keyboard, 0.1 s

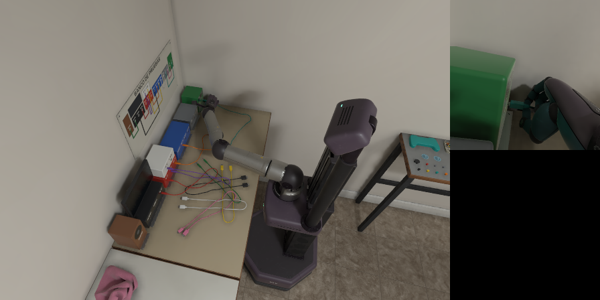R -118 1198 1377, -26 76 59, 43 -46 78, 0, tips 16 42 105, 20 51 107, 7 45 63, -10 43 56, -22 42 51. Base. Camera 1220, 0 78 63, 100 0 0

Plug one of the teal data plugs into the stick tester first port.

> i2
